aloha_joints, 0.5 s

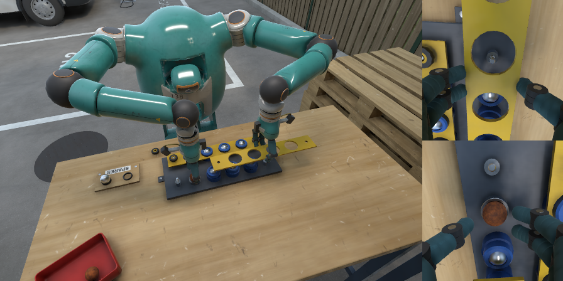R joints 99 40 -85 93 94 -79 -107, 465 -47 914, 0 -1 -100, -100 1 0, 41, tips 0 -29 146, 12 29 147, -12 29 147. L joints 82 59 -64 103 -92 92 61, 462 190 937, -2 1 -100, 100 1 -2, 52, tips 0 34 145, 12 -35 146, -12 -35 146. Torso joints 473. Base. Camera 924 -73 1493, -70 14 -70, 24 97 -5
[1.424, 1.038, -1.120, 1.804, -1.602, 1.599, 1.068, 0.41, 0.000, 0.034, 0.145, 0.012, -0.035, 0.146, -0.012, -0.035, 0.146, 1.725, 0.704, -1.484, 1.627, 1.640, -1.373, -1.862, 0.33, 0.000, -0.029, 0.146, 0.012, 0.029, 0.147, -0.012, 0.029, 0.147, 0.473, 0.000, 0.000, 0.000]

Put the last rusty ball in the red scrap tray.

[1.425, 1.037, -1.120, 1.802, -1.601, 1.600, 1.066, 0.29, 0.000, 0.005, 0.136, 0.012, -0.009, 0.140, -0.012, -0.010, 0.140, 1.686, 0.686, -1.501, 1.613, 1.600, -1.342, -1.861, 0.19, 0.000, -0.020, 0.146, 0.012, 0.019, 0.147, -0.012, 0.020, 0.147, 0.473, 0.000, 0.000, 0.000]
